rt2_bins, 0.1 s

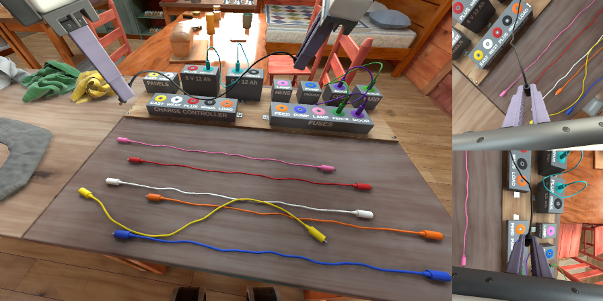R 573 -173 211, 41 7 -91, 89 -24 38, 13. L 443 191 211, 18 -10 -98, -73 -68 -7, 13. Base. Head 0 49. Camera 148 0 378, 66 0 -75, 0 -100 0

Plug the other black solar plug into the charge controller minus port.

0 132 130 128 135 127 122 255 133 125 127 123 123 129 255 128 128 128 128 128
